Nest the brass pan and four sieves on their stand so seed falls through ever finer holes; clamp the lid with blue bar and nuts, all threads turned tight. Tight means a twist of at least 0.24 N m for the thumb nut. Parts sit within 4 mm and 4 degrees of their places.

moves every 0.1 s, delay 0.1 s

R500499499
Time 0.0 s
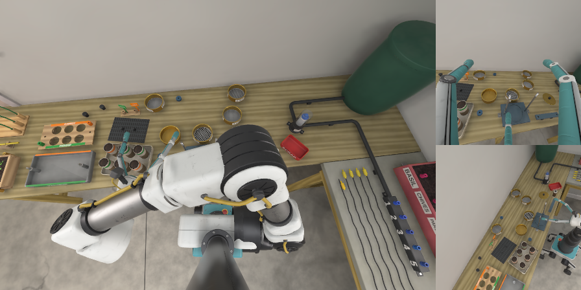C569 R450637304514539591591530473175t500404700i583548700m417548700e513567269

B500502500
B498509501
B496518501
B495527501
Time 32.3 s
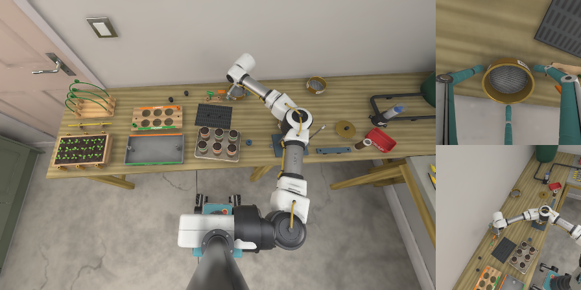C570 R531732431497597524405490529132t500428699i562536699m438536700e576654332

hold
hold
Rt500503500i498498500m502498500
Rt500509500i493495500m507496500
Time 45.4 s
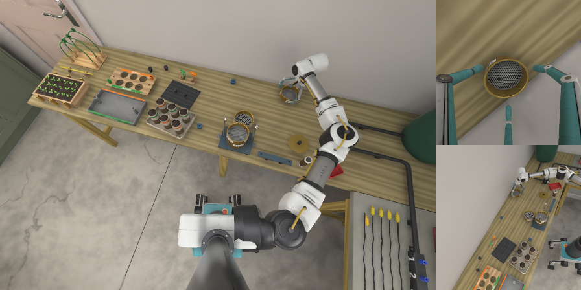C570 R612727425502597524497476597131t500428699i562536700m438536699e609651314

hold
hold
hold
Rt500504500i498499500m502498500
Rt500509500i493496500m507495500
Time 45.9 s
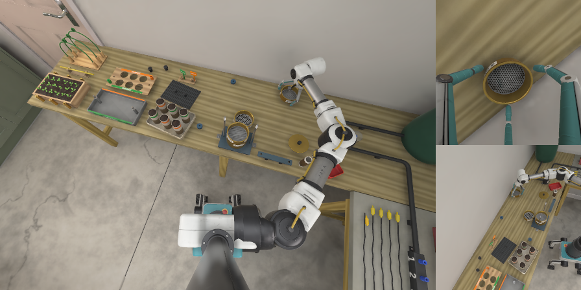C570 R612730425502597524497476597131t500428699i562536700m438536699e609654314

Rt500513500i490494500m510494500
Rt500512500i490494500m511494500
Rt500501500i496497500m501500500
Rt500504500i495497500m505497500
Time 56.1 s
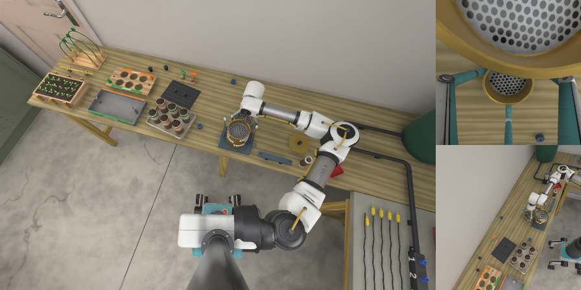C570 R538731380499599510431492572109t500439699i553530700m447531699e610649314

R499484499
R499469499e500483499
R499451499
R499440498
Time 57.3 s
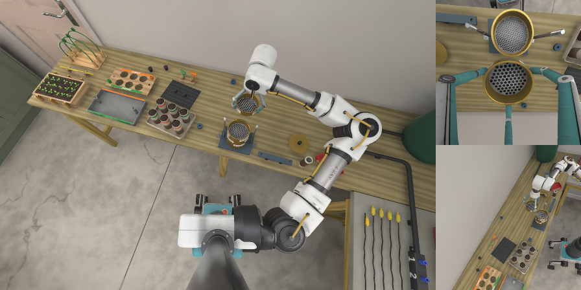C570 R536681374499599510427492568109t500440699i552530700m447531699e608626311

R481461448500495500500
R480469446500496500500
R482484452499496499500e505487490
R485497463499497500500
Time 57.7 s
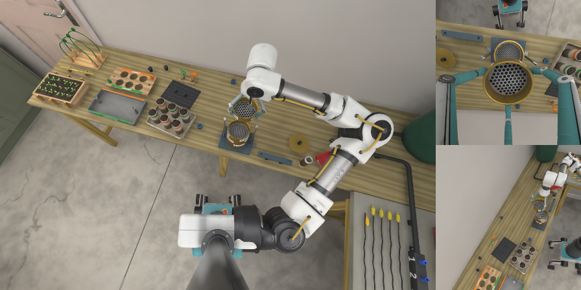C570 R530668357498599511423491563109t500440699i552531700m446531700e609619308

R491504477499498500500
Rm519488499
hold
hold
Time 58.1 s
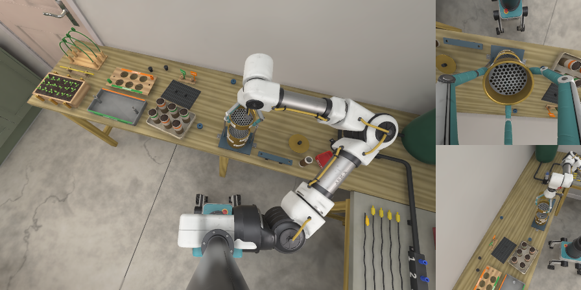C570 R527669350498599510422492562109t500440699i552531700m446531700e610617306

hold
R498513499
R498528499
R499546499
R499554500
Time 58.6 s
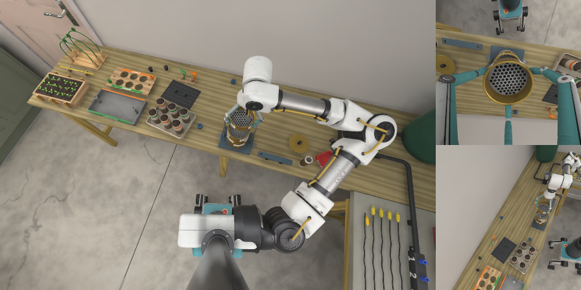C570 R527673350498599510422492562109t500440699i552530700m446531700e610619307

R499551499e509526502
R499542498e507521501
R499529498e506513499
R499519498e504509499
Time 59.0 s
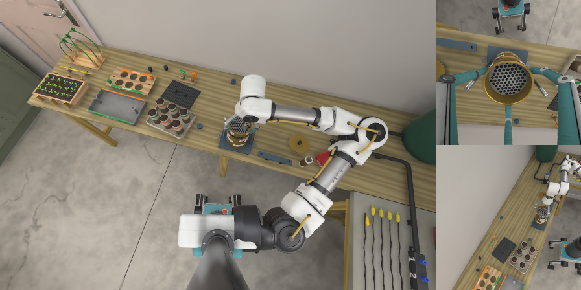C570 R527690350498599510422492562109t500440699i552530700m447531700e612628308

R498509499e503505499
R498503499e503505499
hold
hold
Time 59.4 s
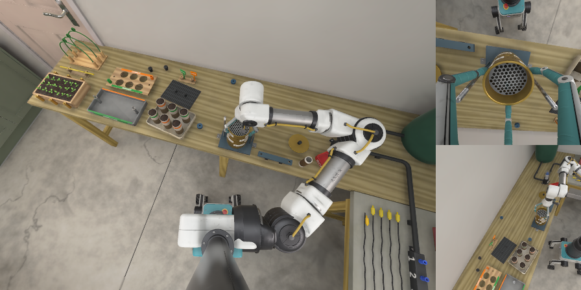C570 R527695350498599510422492562109t500440699i552530700m447531700e613630309

R499500499
Rt500511500i488493500m514491500
Rt500504500i496498500m505497500
R499499499t500499500i501500500m499500500
Rt500499500i501500500m499500500
R499497499t500498500i501501500m499500500
R499490499t500498500i502501500m498501500
R499481499t500494500i505503500m495503500
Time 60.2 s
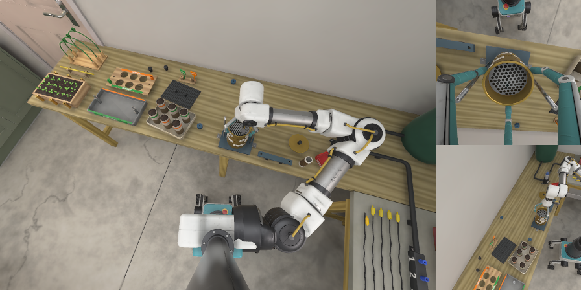C570 R527695350498599510422492562113t500438699i554532700m445532699e613630309

R499471499t500492500i507503500m494504500
R498468498m497502500
R498475499t500498500
hold
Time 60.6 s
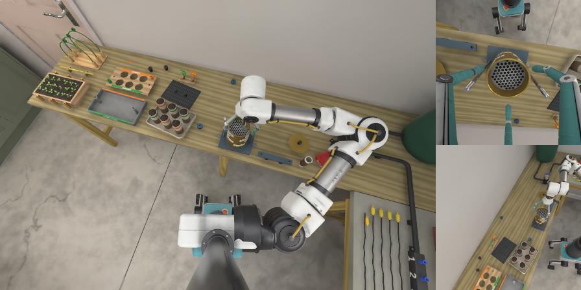C570 R527688350498599510422492562127t500430699i560535700m439535700e612627308

hold
hold
R499484499t500504500i498499500m502498500
R501468499501499500500t500509500i493496500m507496500
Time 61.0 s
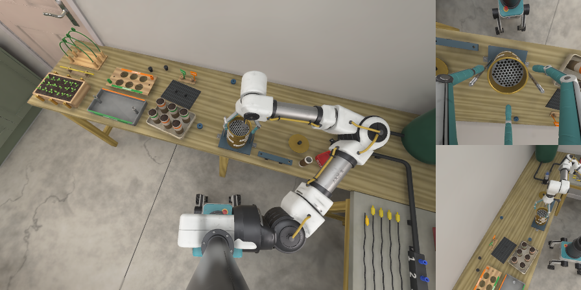C570 R527685350498599510422492562128t500430699i561535700m439535700e612625308

R510455498504498498500t500513500i490494500m510494500e505480487
R523453495506497496500t500513500i490494500m511494500
R540464493509496495500t500513500i490494500m511494500
R554478492510495494500t500513500i490494500m511494500
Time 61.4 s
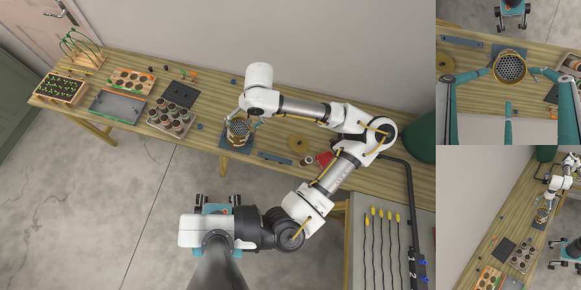C570 R530672350499599514420491560103t500444699i551529700m450529699e613620305

R563493492511494494500t500512500i490494500m510494500
R566500492510494493500t500512500i490494500m510494500
R566506492509495493500t500512500i489494500m510494500e542526448
R565508493508495493500t500512500i489494500m510494500e538529447
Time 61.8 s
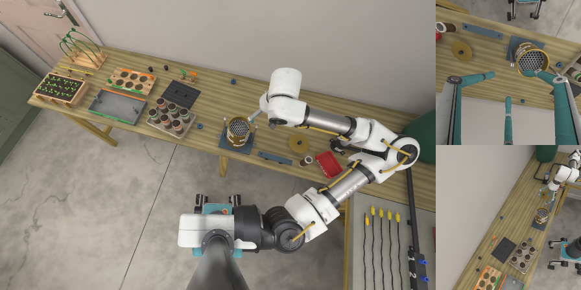C570 R551667348504596526416489553071t500461699i538522700m463521699e626624291

R565511493507495493500t500512500i489494500m510494500e535530443
R564513493506495493500t500510500i489494500m510494500
R563517493505495493500t500504500i495497500m509495500
R561522494504495493500t500502500i495497500m504498500
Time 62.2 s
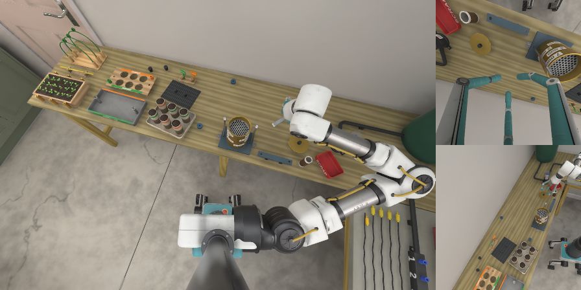C570 R574671347510593535412491547040t500477699i524514700m476514700e638633272

R559529495502495494500t500502500i497498499m502499499
R555536495500495494500t500507498i491495497m507496497
R549542495499495494500t500501500i498499500m502499500
R543548496499495494500t500504499i493496499m507496499
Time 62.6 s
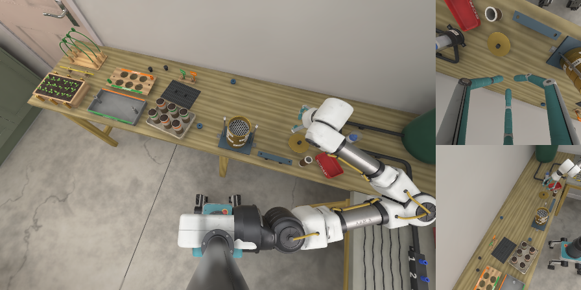C569 R595680346513591538409496541027t500481699i517510698m482510698e644644254

R536554496498495494500t500497502i503502502m497502502
R529558497497496495500t500497501m497502501
R521562498496496495500
R514562499495496496500
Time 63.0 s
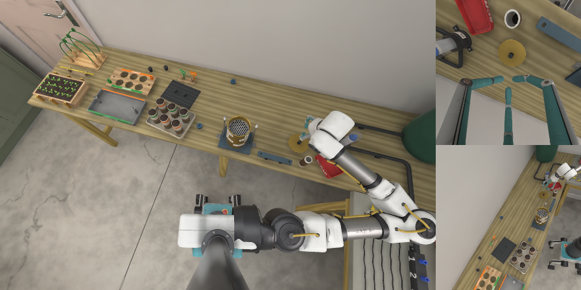C569 R609699345517591537407503535027t500480700i517510700m483510699e645650242

R508556499496496496500
R504546499496496497500
R501528499
R499513499499499499500
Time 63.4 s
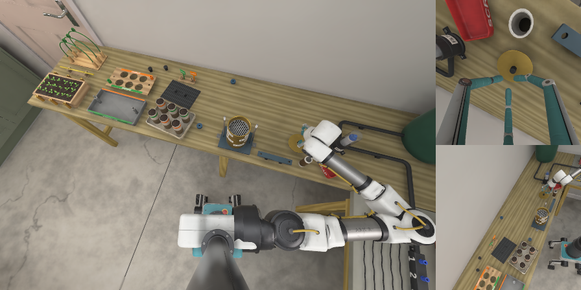C569 R614719344519593532405509530029t500479700i518510700m482511699e645652241

hold
hold
hold
R499507499
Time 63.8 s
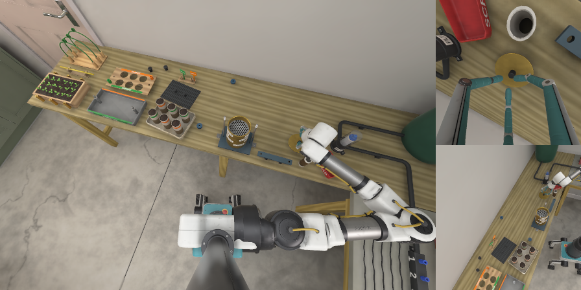C569 R614723344520593532405510530029t500479700i518510700m482511699e645652242

R499516499
R499523499
R499522499
R499514499
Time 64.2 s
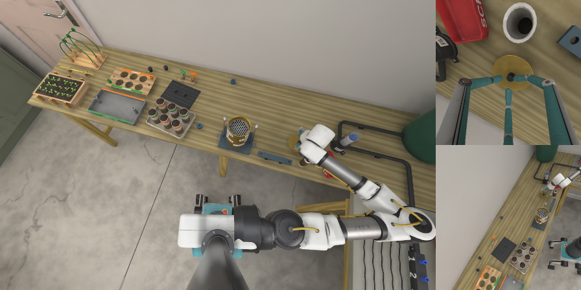C569 R614727344520593532405510530029t500479700i518510700m482511699e645653242

R499506499
hold
hold
Rt500503500i498499500m502499500
